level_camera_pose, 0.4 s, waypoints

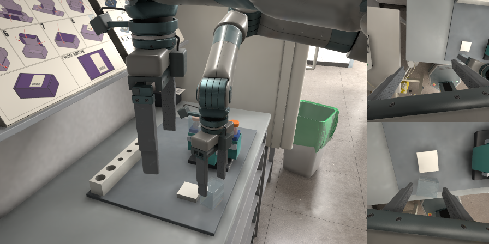R 67 503 628, 0 100 0, 62 0 78, 80. L -44 254 428, 0 100 0, 16 0 99, 128. Base. Camera 1484, -1 45 89, 100 2 0
R517626407500600500562500578080 L489563357500600500516500599128 B500500500

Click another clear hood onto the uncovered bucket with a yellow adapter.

R517629407500600500561500579080
